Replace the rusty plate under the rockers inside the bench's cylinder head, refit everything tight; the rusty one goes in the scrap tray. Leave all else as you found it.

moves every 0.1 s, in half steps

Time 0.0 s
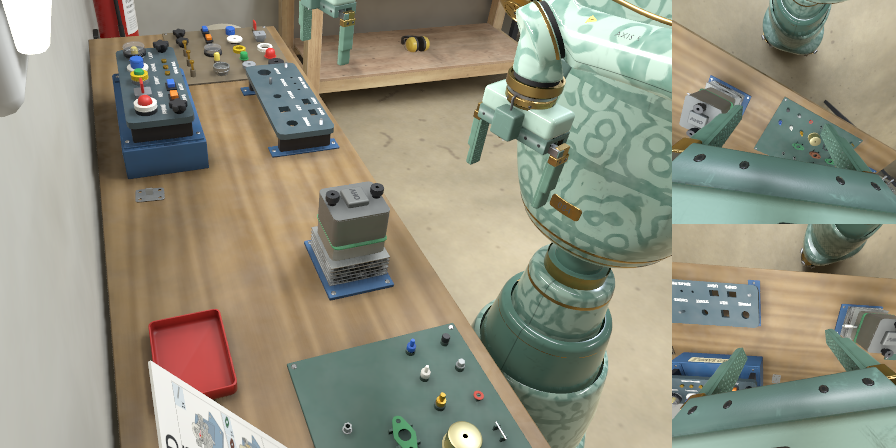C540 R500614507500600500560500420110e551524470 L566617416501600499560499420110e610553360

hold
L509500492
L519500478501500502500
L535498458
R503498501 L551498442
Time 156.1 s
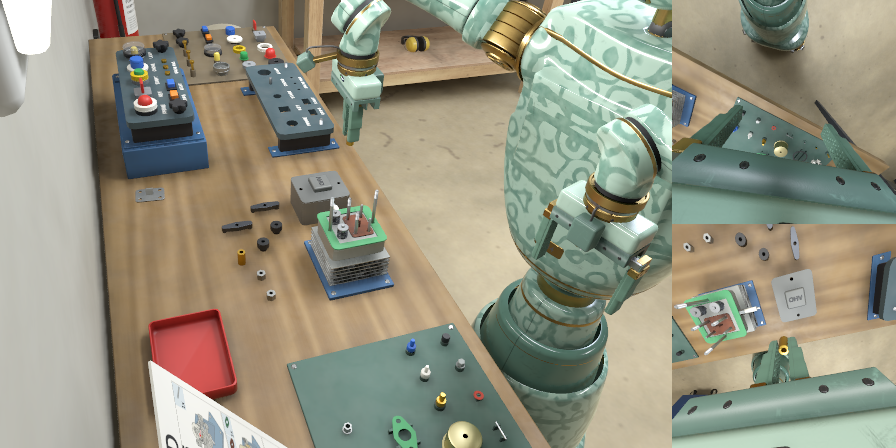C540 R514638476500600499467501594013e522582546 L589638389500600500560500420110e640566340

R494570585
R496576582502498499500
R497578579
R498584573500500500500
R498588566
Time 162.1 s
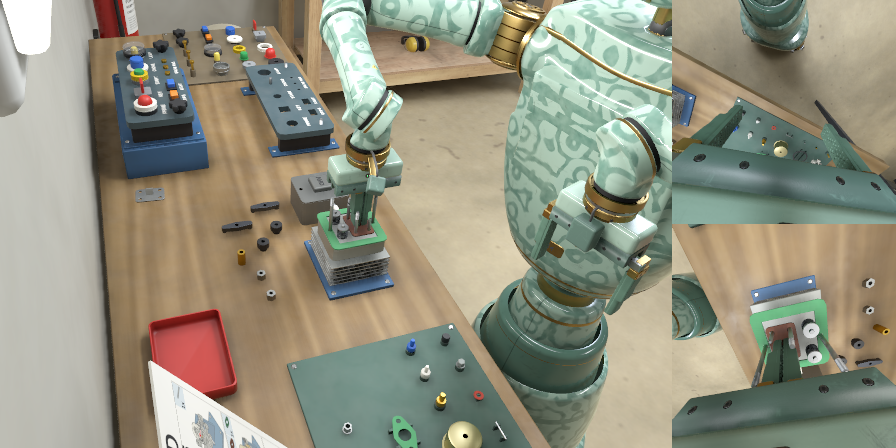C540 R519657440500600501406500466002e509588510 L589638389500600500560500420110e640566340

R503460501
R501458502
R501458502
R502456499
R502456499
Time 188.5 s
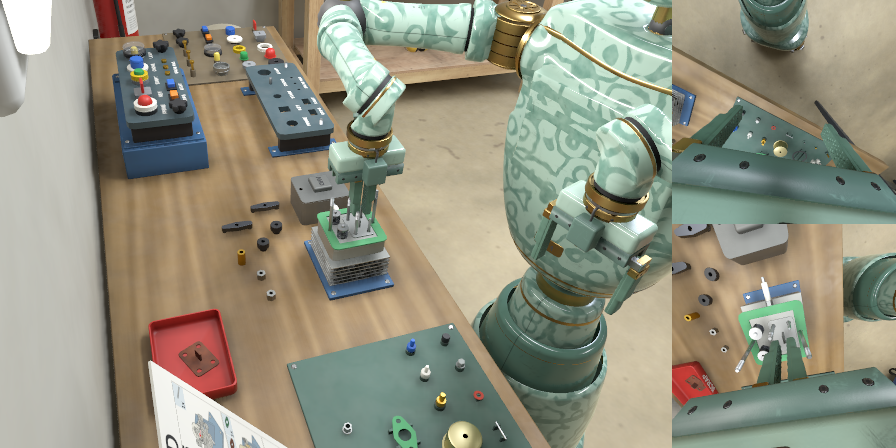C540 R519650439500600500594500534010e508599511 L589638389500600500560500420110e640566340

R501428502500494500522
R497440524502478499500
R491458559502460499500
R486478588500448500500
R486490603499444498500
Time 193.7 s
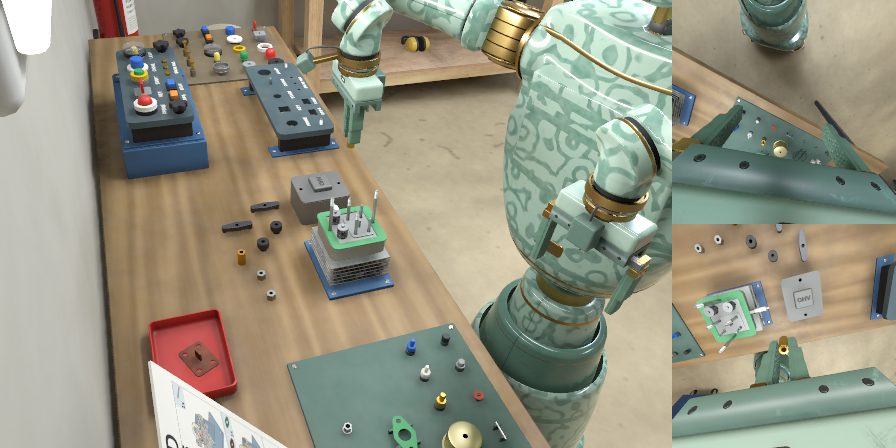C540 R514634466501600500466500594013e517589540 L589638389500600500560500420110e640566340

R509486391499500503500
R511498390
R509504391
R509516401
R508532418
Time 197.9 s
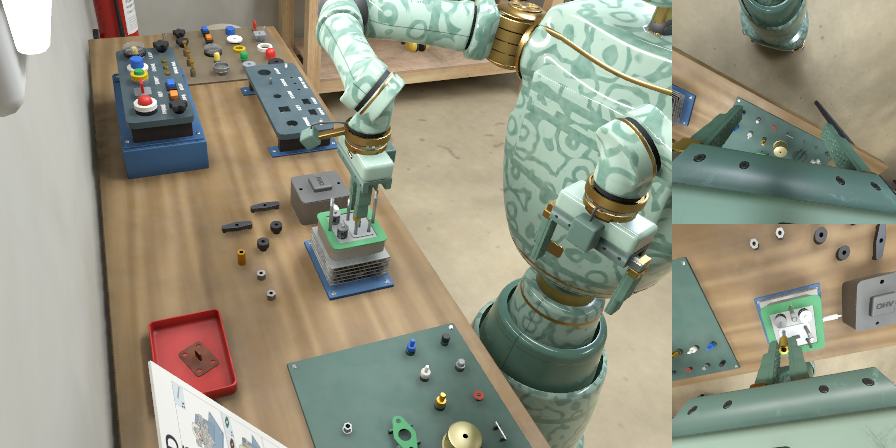C540 R517648434500600500466500594013e508593506 L589638389500600500560500420110e640566340

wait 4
R499502498500502500500
hold
R501502497
R502502499
R503502501
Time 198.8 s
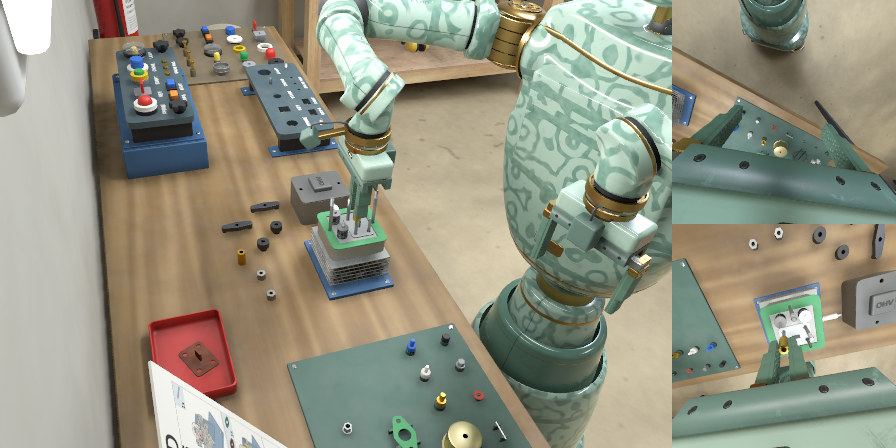C540 R517648434500600500467500594013e508593506 L589638389500600500560500420110e640566340

hold
R502504503
hold
R499500503
R498498501
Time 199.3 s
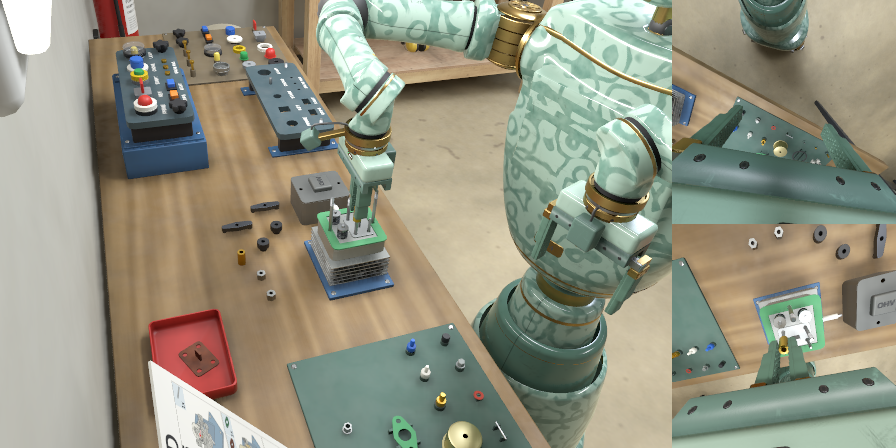C540 R517649434500600500467500594013e508594506 L589638389500600500560500420110e640566340

R497498499
hold
R499500498500500500500
R499504498
R500508500
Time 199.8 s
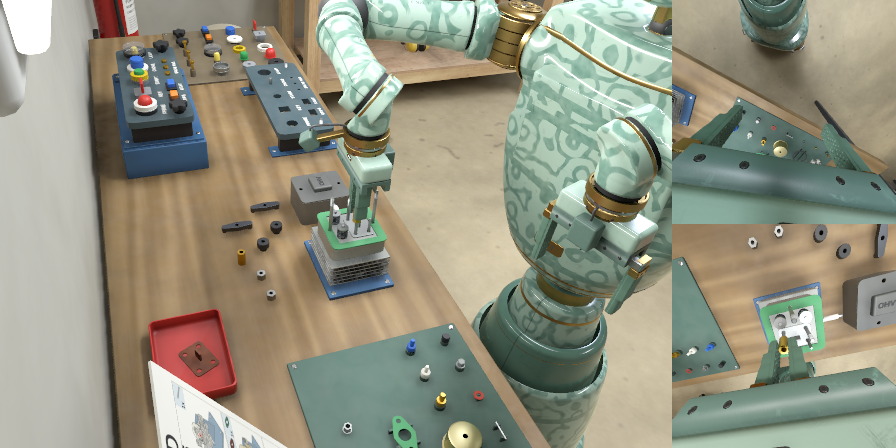C540 R517649434501600500467500594013e508594506 L589638389500600500560500420110e640566340

R501510502
R501510502
R500510500
R500510500
R500510500
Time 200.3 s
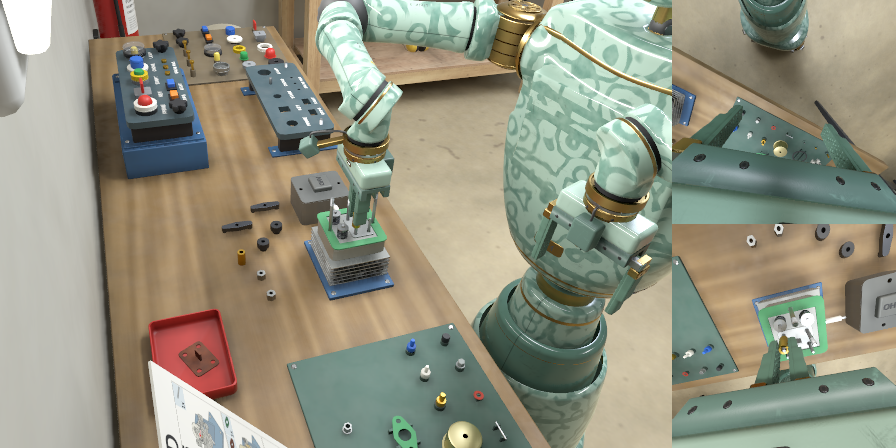C540 R517652434500600500467500594013e508596506 L589638389500600500560500420110e640566340

R501510502
R501510502
R500510500
R502510499
R502510499
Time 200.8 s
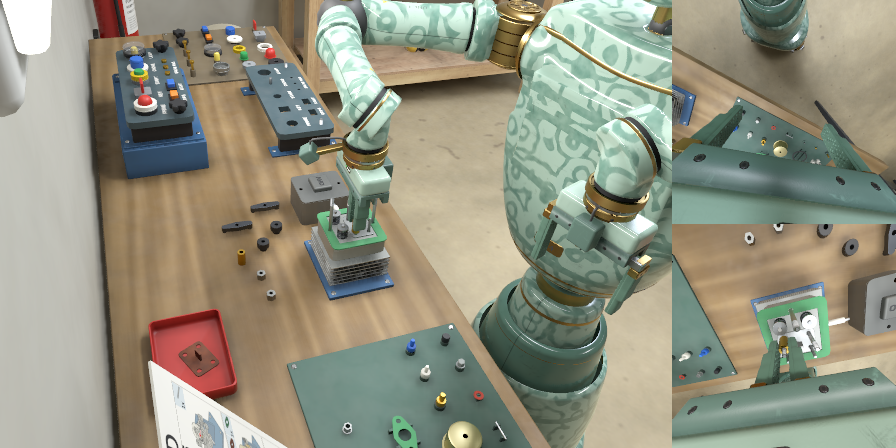C540 R517655434500600500467500594013e508597506 L589638389500600500560500420110e640566340

R501510502
R500508500
hold
hold
R500500500
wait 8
R500500500500500500510
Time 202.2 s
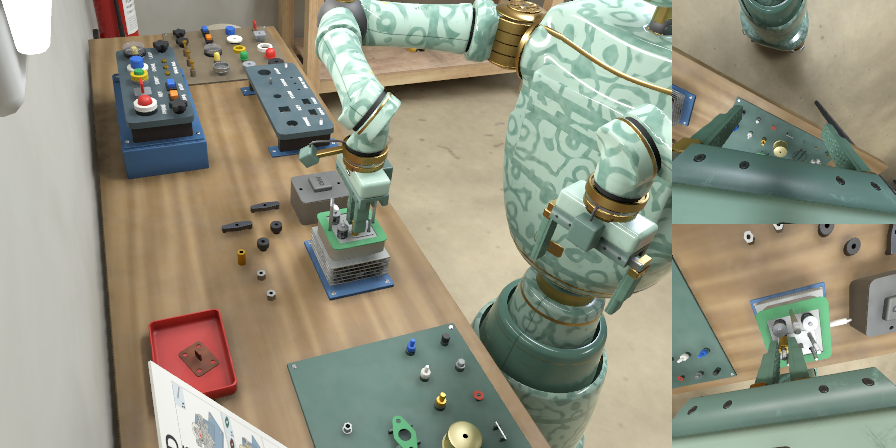C540 R517656434500600500467500594013e508598506 L589638389500600500560500420110e640566340

hold
hold
hold
R501492502
R501478502
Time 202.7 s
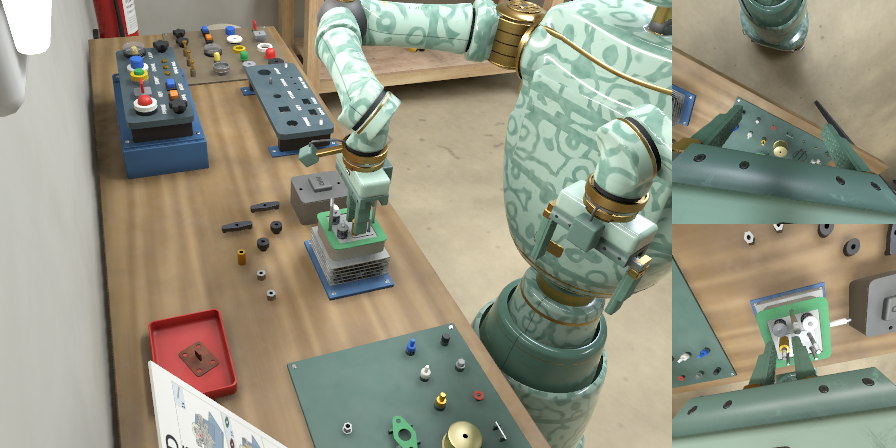C540 R517655434500600500467500594023e508598506 L589638389500600500560500420110e640566340

R501460502
R502442499
R497432499
R490430499
R469444504500500500508
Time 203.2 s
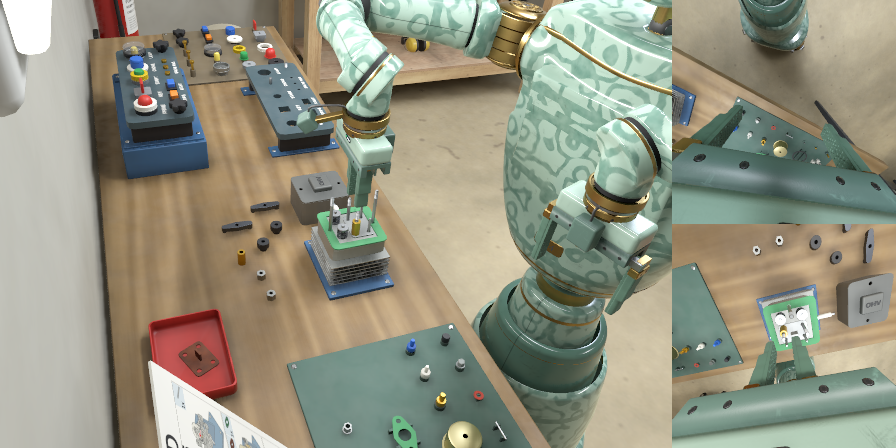C540 R516640434500600500467500594025e508590506 L589638389500600500560500420110e640566340

R435468507
R407490509
R397498508
R396504509
R397510508
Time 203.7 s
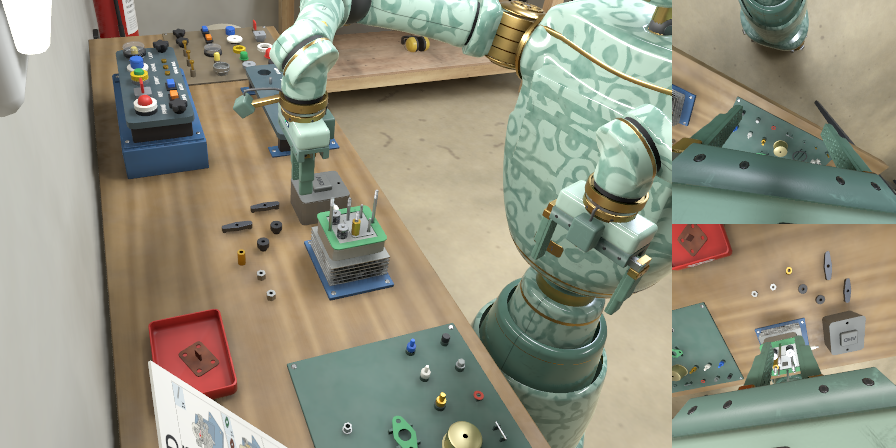C540 R494637436501600500467501594031e509587507 L589638389500600500560500420110e640566340

R402526505
R410546502
R421566500501498502500
R437580499
R456588498
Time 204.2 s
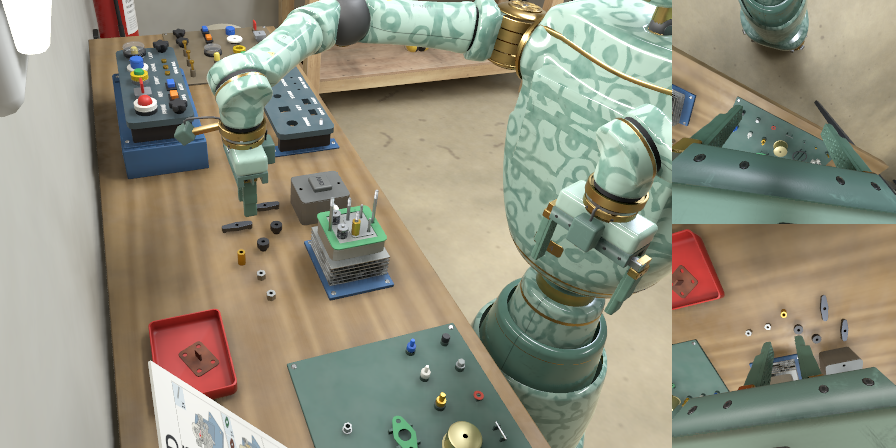C540 R471653436501600500466500594031e508593499 L589638389500600500560500420110e640566340

R476590499
R490580499
R497558499
R500536500
R502520499
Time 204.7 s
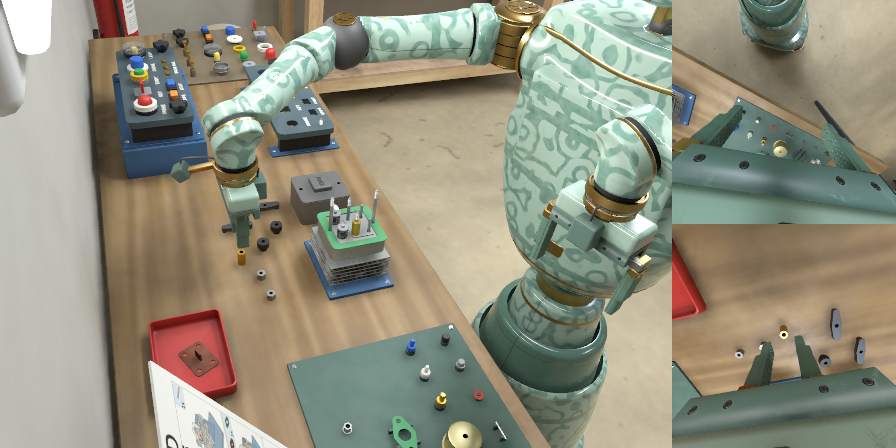C540 R469668436501600500466500594031e508603496 L589638389500600500560500420110e640566340

R503512501
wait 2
R500498500
hold
R500506500500500500496
R501522502
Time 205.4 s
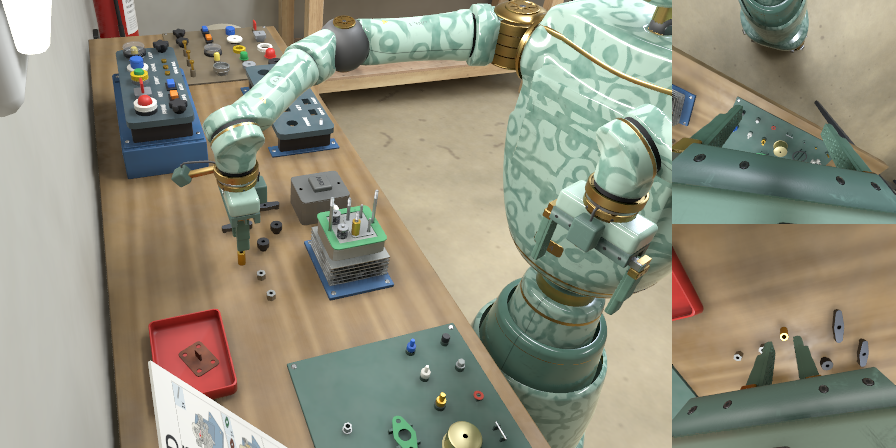C540 R468670436501600500466500594027e509604495 L589638389500600500560500420110e640566340

R501534502
R500534500
R500526500498498501500
R503520501
R501514502
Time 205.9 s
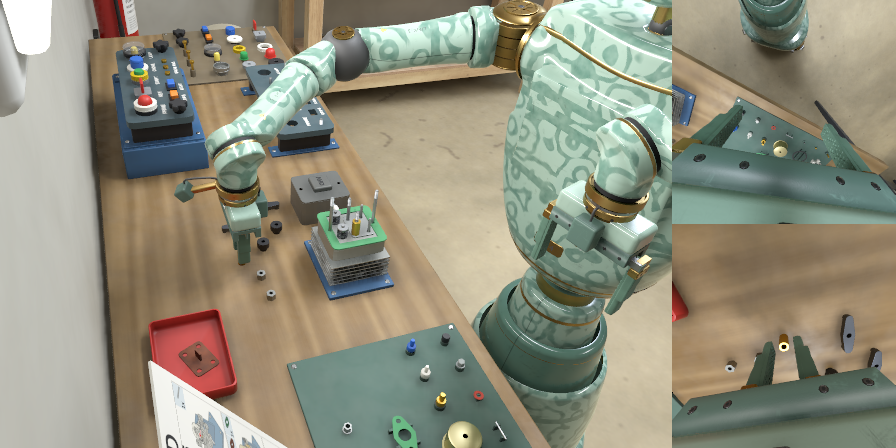C540 R468678436500600500466500594027e509608495 L589638389500600500560500420110e640566340

R500510500
R502506499
hold
hold
R501498502501500502473
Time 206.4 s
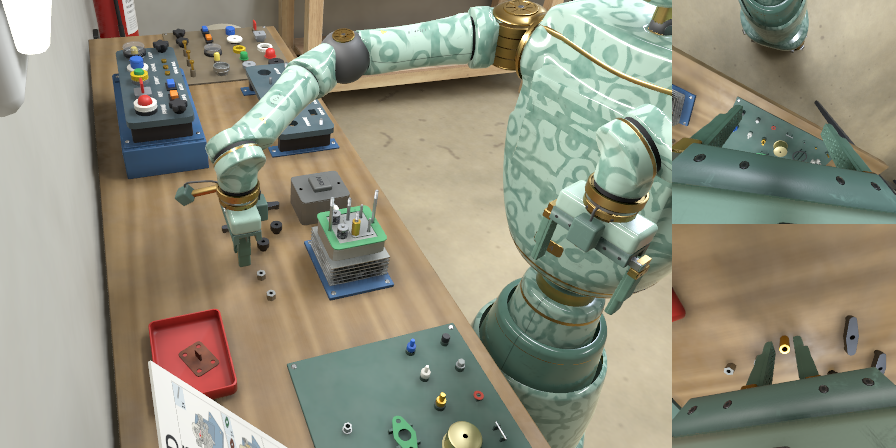C540 R469679436500600500466500594024e509609494 L589638389500600500560500420110e640566340

hold
R500498500500500500500
hold
R500500500
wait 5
R502500503
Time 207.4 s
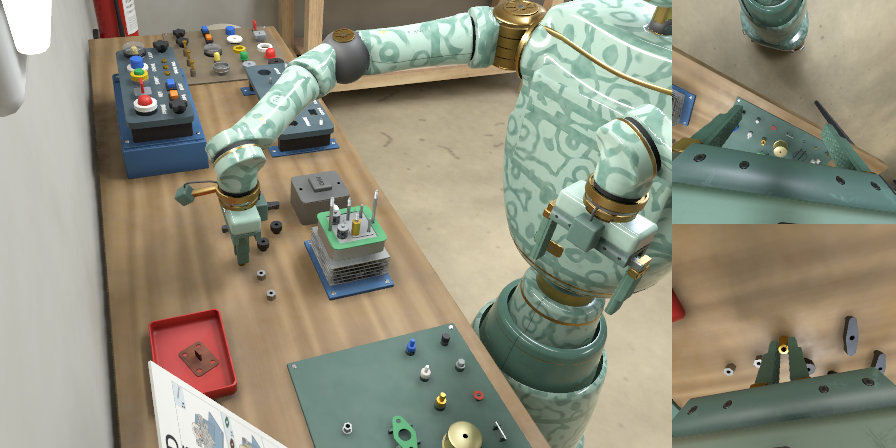C540 R468679436500600500466500594013e509609494 L589638389500600500560500420110e640566340

hold
R501500502
hold
hold
R500482500
R500460500
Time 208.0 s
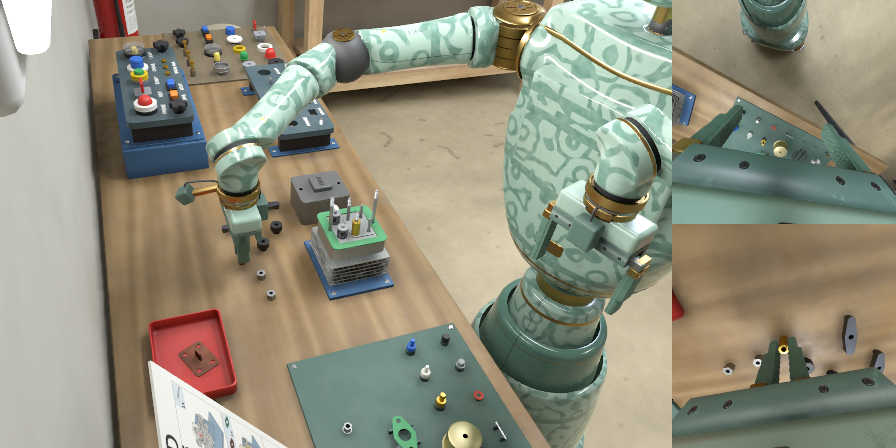C540 R468678436500600500466500594013e509608495 L589638389500600500560500420110e640566340

R503432501
R507414500
R518402502500502500500
R530398502
R540398502
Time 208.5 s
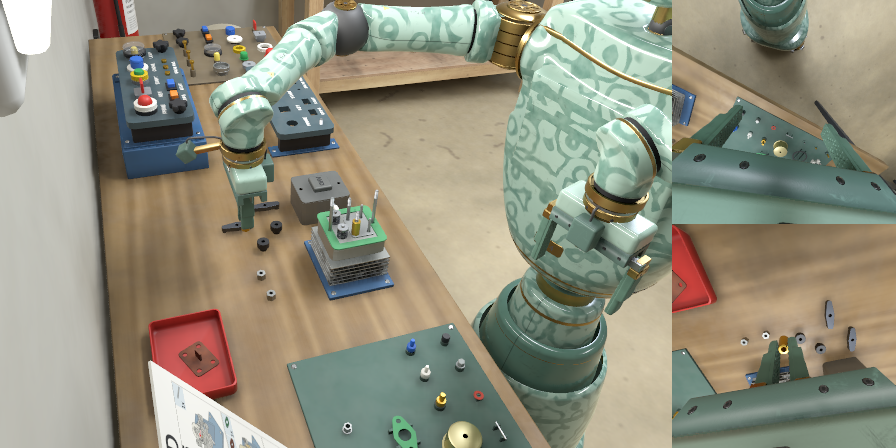C540 R472656437499600500466500594013e508596500 L589638389500600500560500420110e640566340

R547402502
R558408505
R569418507
R584442511
R598468517
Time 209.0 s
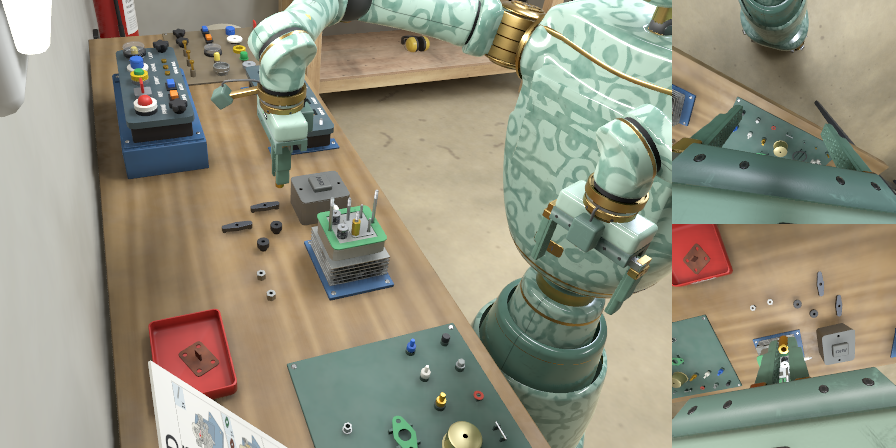C540 R488635438499600500466500594013e509585508 L589638389500600500560500420110e640566340

R605486521
R605498521
R594516519
R578534516
R546542508
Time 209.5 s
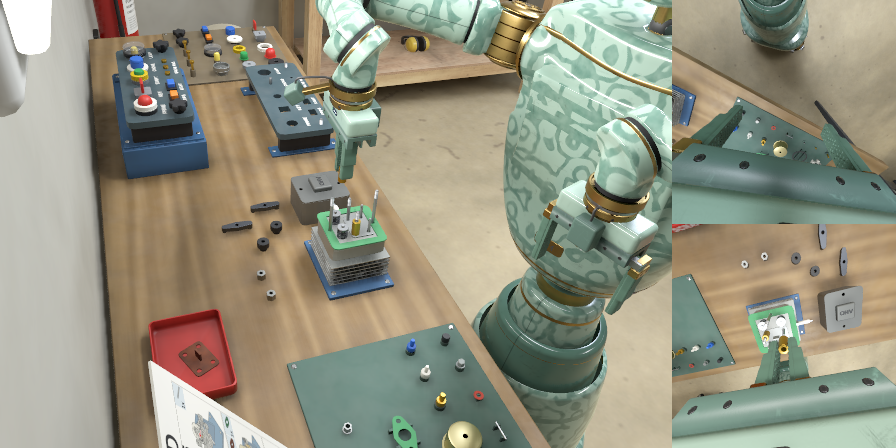C540 R511635443499600500466500594013e509587515 L589638389500600500560500420110e640566340

R518538502
R503526501
R501514502
R500506500
hold
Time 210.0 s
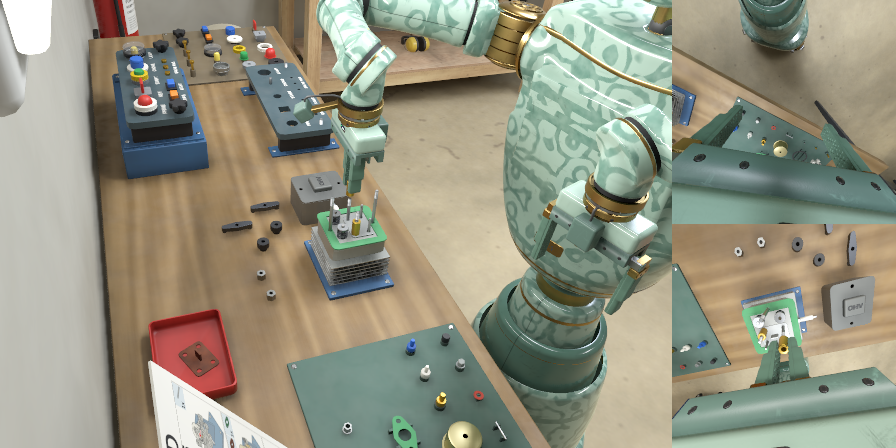C540 R514643443500600500466500594013e509590516 L589638389500600500560500420110e640566340

hold
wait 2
R503502501
R500506500
R500510500
R500510500
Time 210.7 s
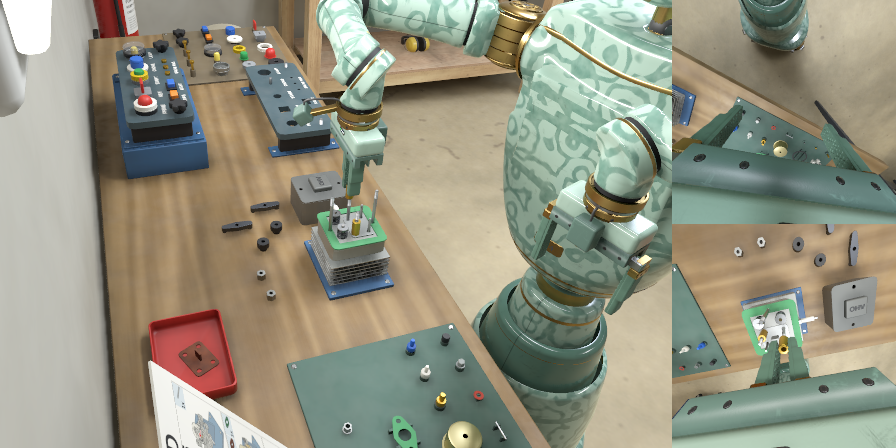C540 R514644443500600500466500594013e509591515 L589638389500600500560500420110e640566340

R503510501
R501510502
R500512500
R500510500
R500510500
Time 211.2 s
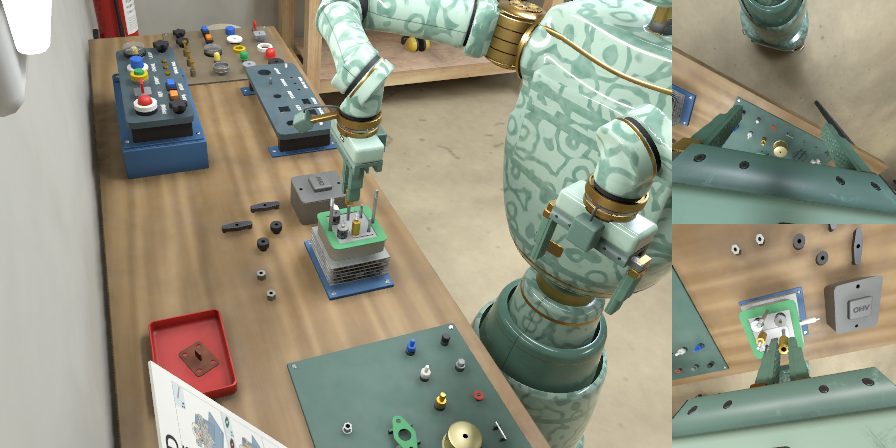C540 R514647443500600500466500594013e509593515 L589638389500600500560500420110e640566340

R500508500
R500506500
hold
hold
R503500501
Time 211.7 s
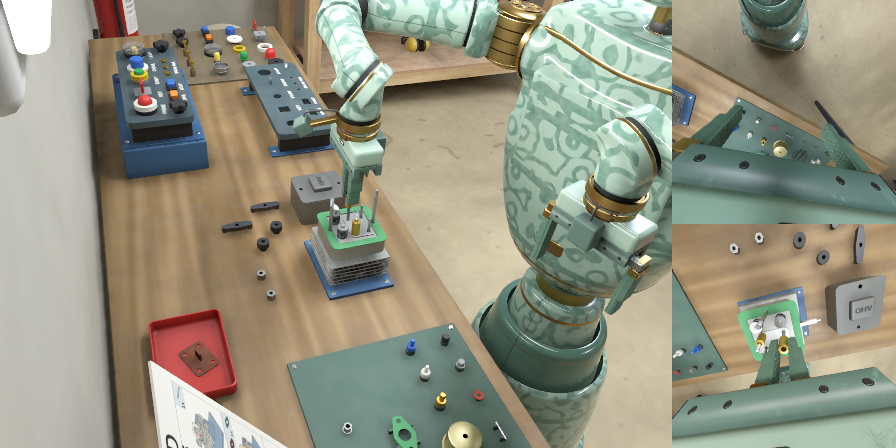C540 R514648443500600500466500594013e509593515 L589638389500600500560500420110e640566340

hold
R501500502
R499500503
R498500501
hold
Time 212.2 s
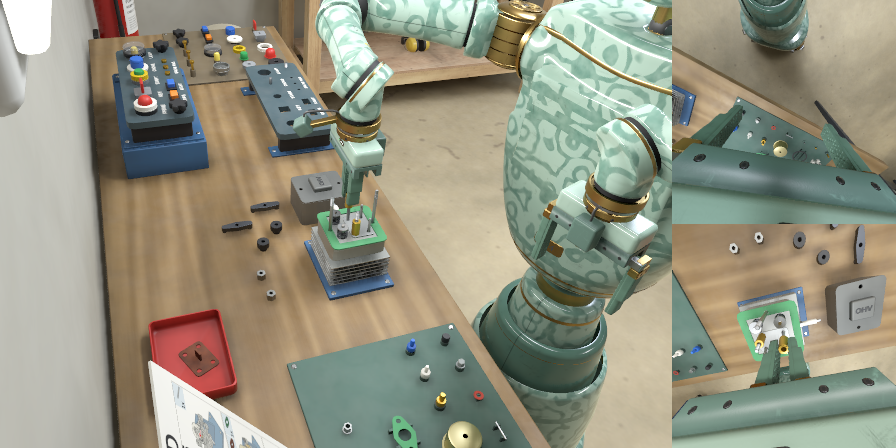C540 R514649443500600500466500594013e509594516 L589638389500600500560500420110e640566340

R499502498
R500506500
R500510500
R501510502
R501510502
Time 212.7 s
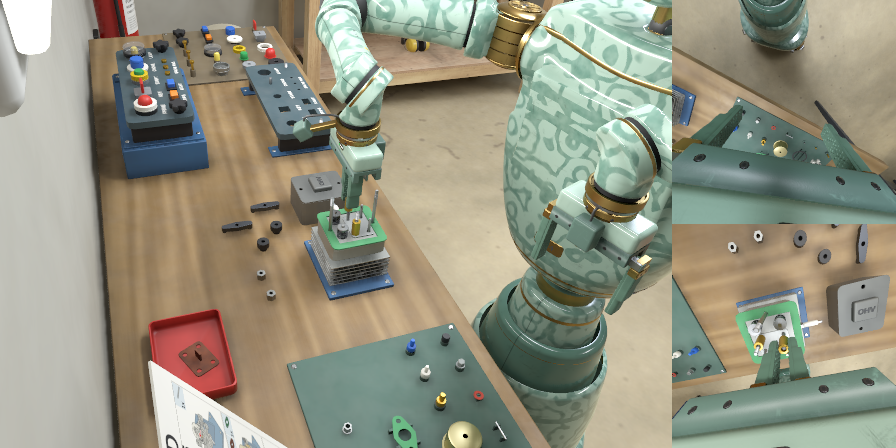C540 R514651443500600500466500594013e508595515 L589638389500600500560500420110e640566340

R500510500
R500510500
R500510500
R501510502
R501510502
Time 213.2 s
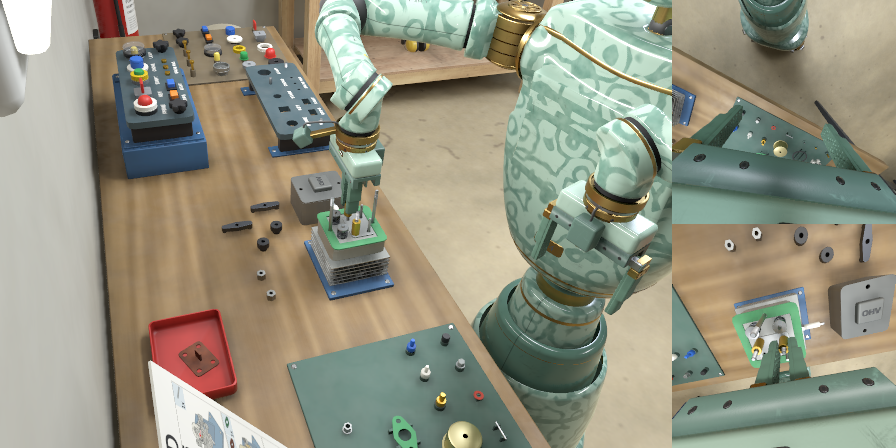C540 R514654443500600500466500594013e508596515 L589638389500600500560500420110e640566340

R502510499
R502510499
R500508500
R500506500
R501504502
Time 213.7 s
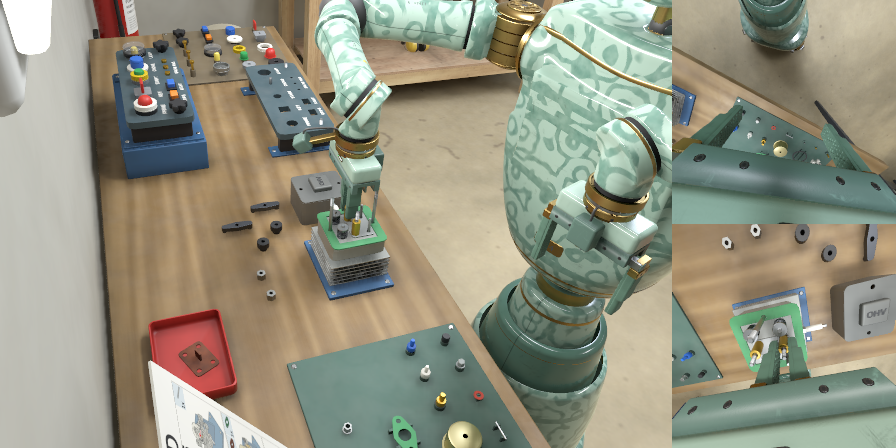C540 R514656443500600500466500594013e508597515 L589638389500600500560500420110e640566340

hold
hold
R500502500500500500510
hold
hold
hold
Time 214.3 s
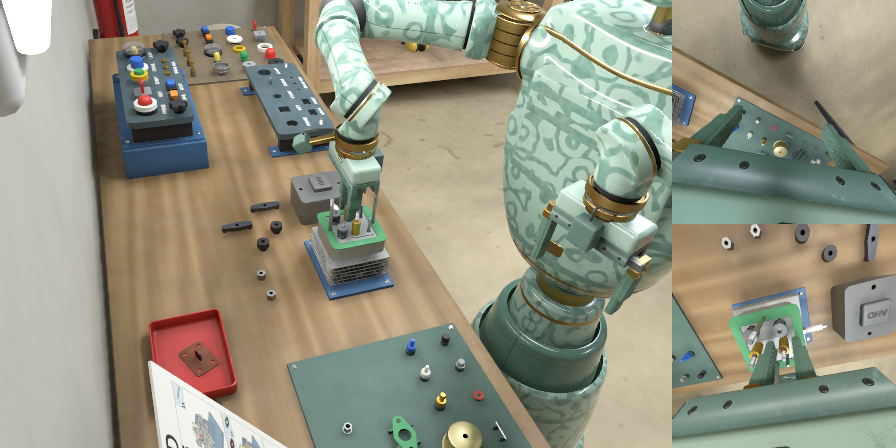C540 R514656443500600500466500594023e508598515 L589638389500600500560500420110e640566340

R503488501
R501472502
R500452500
R500438500
R496432501
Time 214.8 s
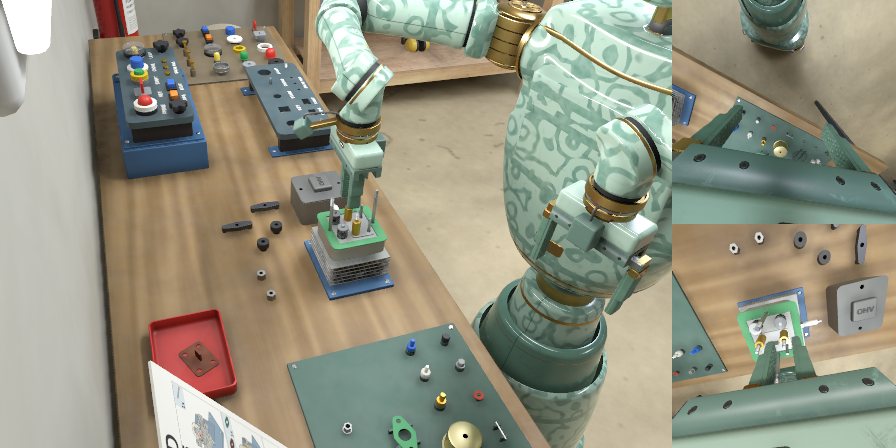C540 R514648443500600500466500594023e509593516 L589638389500600500560500420110e640566340

R484430505
R459446510502500499510
R426472518
R404494525500502500500
R396504528
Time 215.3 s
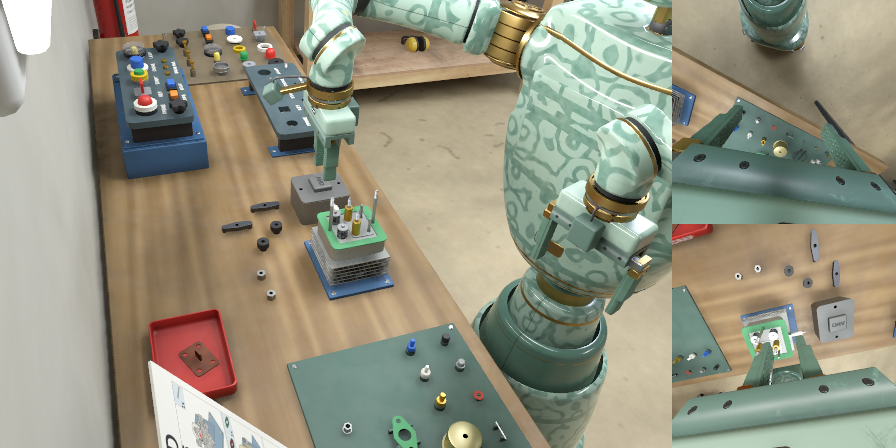C540 R500637447500600500467500594033e510587518 L589638389500600500560500420110e640566340

R399512529
R402526529
R407542530
R413556531
R422568530
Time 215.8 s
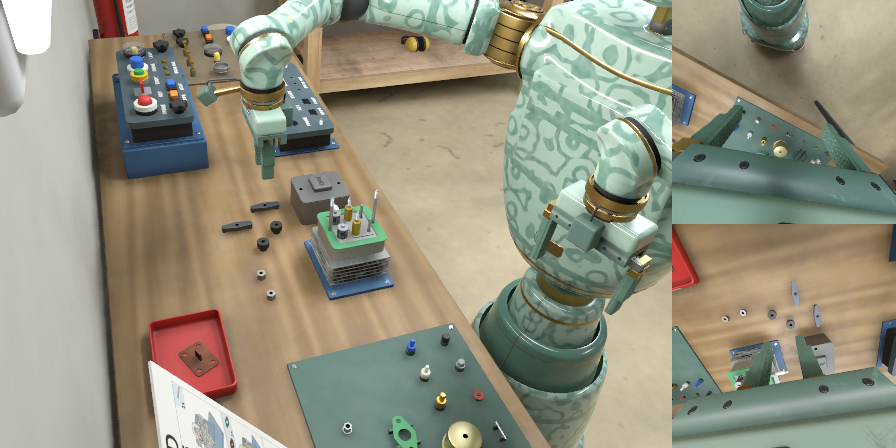C540 R475645454501600500467500594033e509591518 L589638389500600500560500420110e640566340

R431578529
R448586523
R470592513
R486582504
R497560502
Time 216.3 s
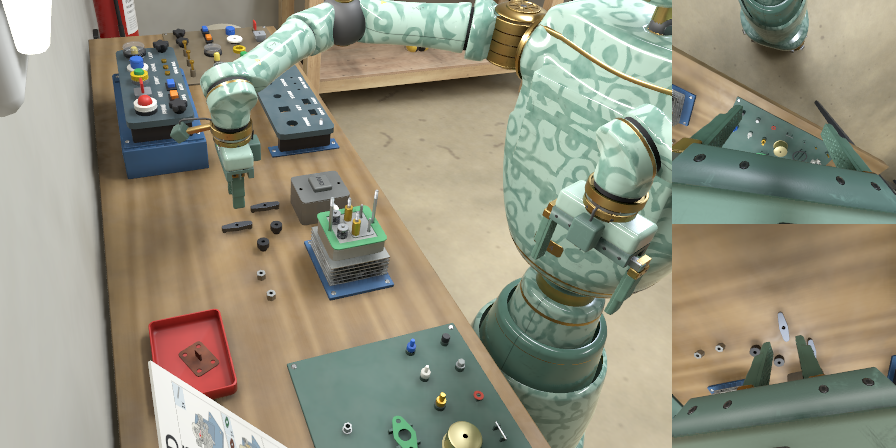C540 R463666459500600500467500594033e508601515 L589638389500600500560500420110e640566340

R502536499
R503522501500500500500
R502510499
hold
hold
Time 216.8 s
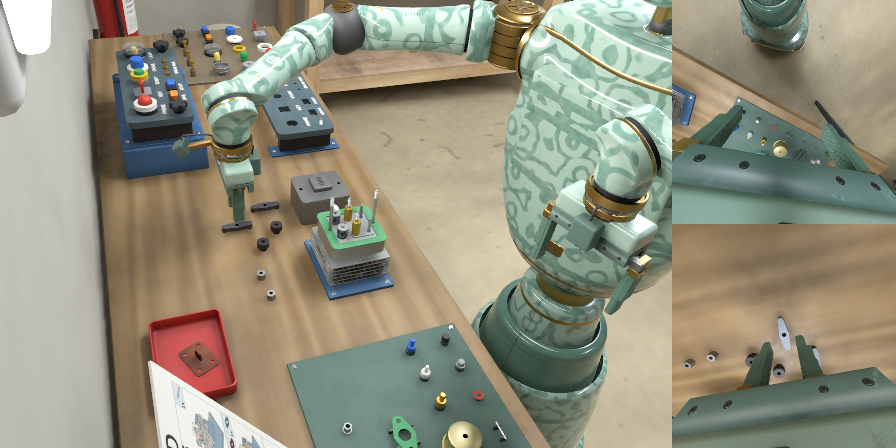C540 R463672458500600500467500594033e508604514 L589638389500600500560500420110e640566340

hold
R501516502500500500496
R500532500
R500538500
R500532500
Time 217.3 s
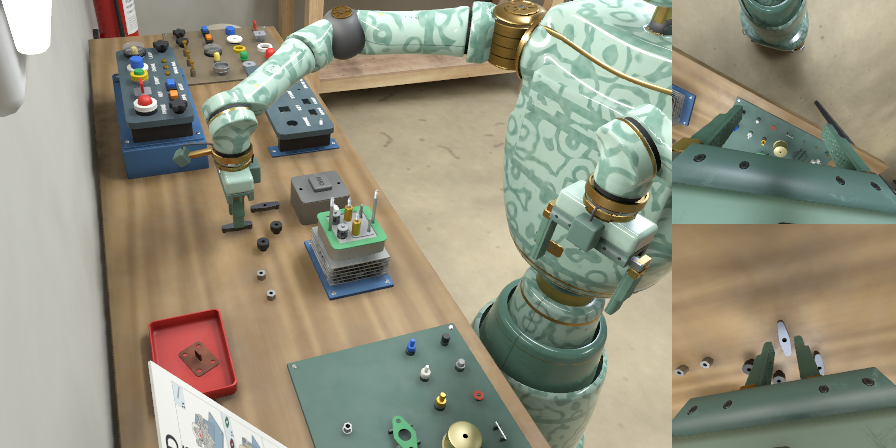C540 R463677458500600500467500595029e508607513 L589638389500600500560500420110e640566340

R500522500
R500516500
R500510500
R503508501
hold
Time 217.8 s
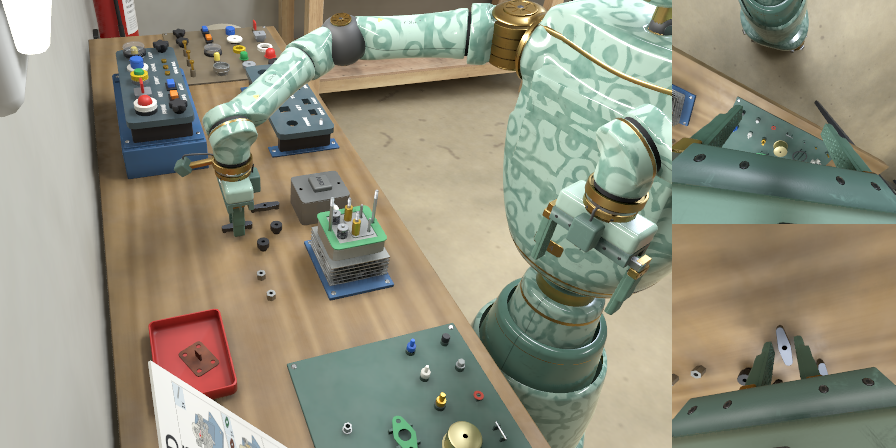C540 R463682458500600500467500595029e509609512 L589638389500600500560500420110e640566340

hold
R500498500
R500498500500500500471
hold
hold
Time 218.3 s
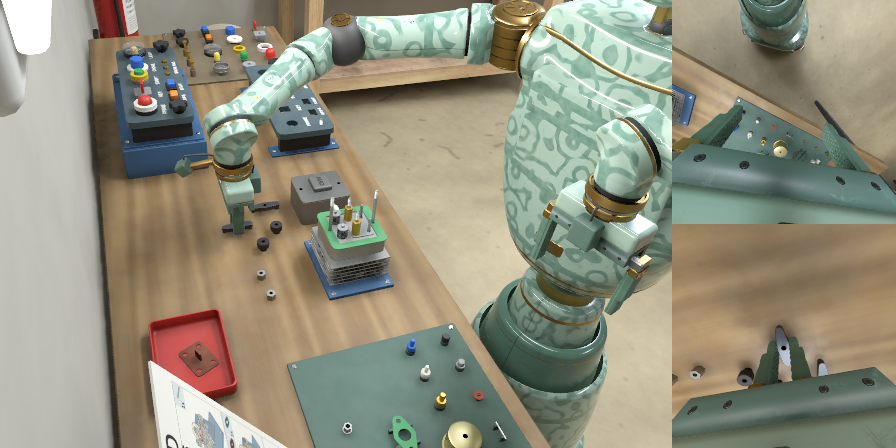C540 R463682458500600500467500595016e509609512 L589638389500600500560500420110e640566340

hold
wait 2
R500482500
R500462500
R504434499
R509414499
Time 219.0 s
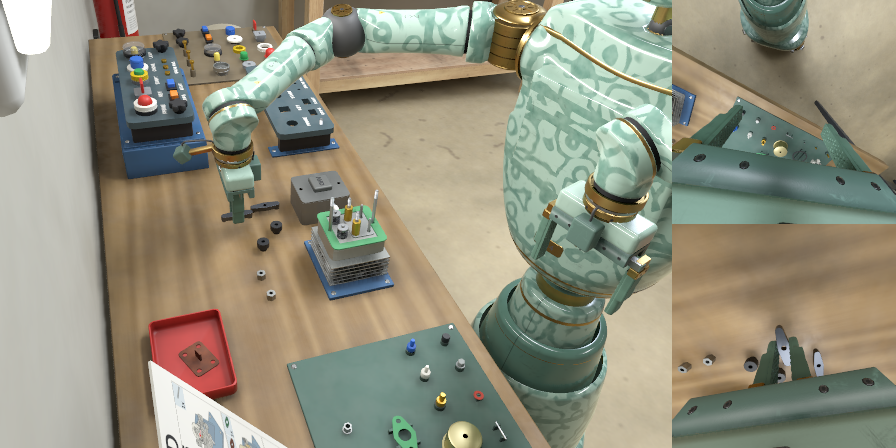C540 R464672458500600500467500594016e508605513 L589638389500600500560500420110e640566340

R522404493
R538404485
R552408480
R562414478
R566418476
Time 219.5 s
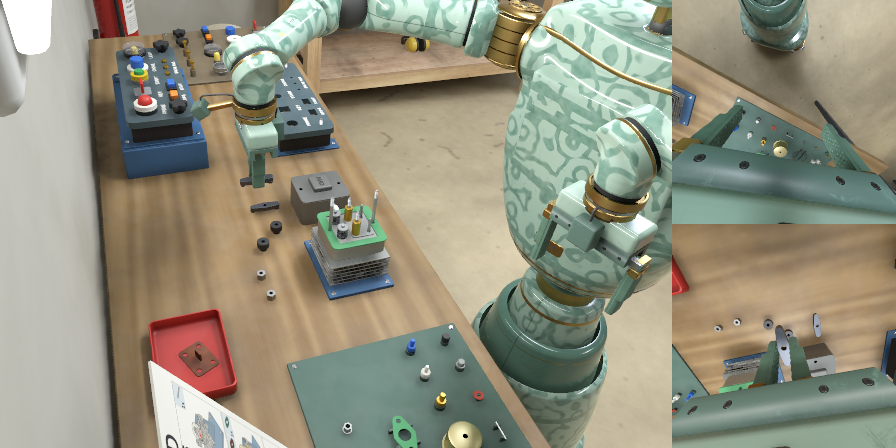C540 R475649454500600500467500594016e509594518 L589638389500600500560500420110e640566340

R569420474
R577434468
R586450463
R591472456
R595488452
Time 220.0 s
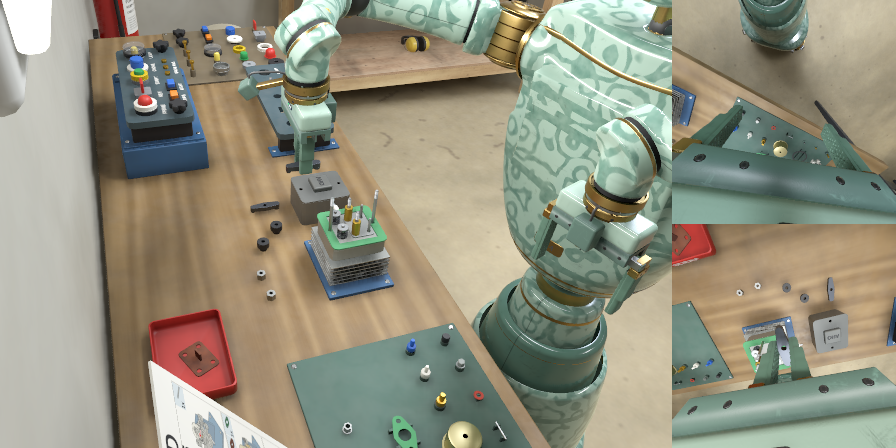C540 R497636445500600500467500594016e509587516 L589638389500600500560500420110e640566340

R599498451500500500500
R596504453
R580522461
R559540470
R534546482
